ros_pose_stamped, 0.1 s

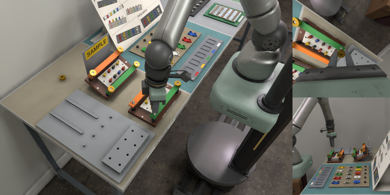R 262 394 105, 0 1 -100, -61 79 0, 24. Base. Camera 18 841 755, 34 -54 -77, -84 -55 2
pose: {position: {x: 0.2624, y: 0.3942, z: 0.1045}, orientation: {x: -0.324, y: 0.946, z: 0.002, w: 0.003}}
gripper: {position: 0.0237}
base: {forward: 0.0000, left: 0.0000, turn_left: 0.000}

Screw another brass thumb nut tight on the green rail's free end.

pose: {position: {x: 0.2617, y: 0.3932, z: 0.0897}, orientation: {x: -0.335, y: 0.942, z: 0.001, w: 0.002}}
gripper: {position: 0.0197}
base: {forward: 0.0001, left: 0.0002, turn_left: 0.000}
